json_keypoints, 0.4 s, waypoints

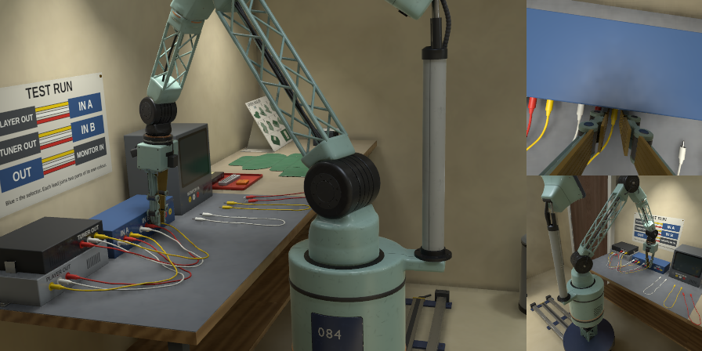R -220 -638 859, 0 -10 -99, -100 2 0, 22. Base. Camera 1545 311 1434, -92 -31 -23, -31 95 -5
{"arm": {"points": [-219.8, -625.6, 978.7, -199.2, -638.3, 859.4, -241.0, -637.4, 859.4]}, "base": [0.0, 0.0, 0.000]}

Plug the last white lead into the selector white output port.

{"arm": {"points": [-252.7, -607.1, 1018.8, -230.4, -620.4, 899.4, -276.3, -618.7, 899.5]}}
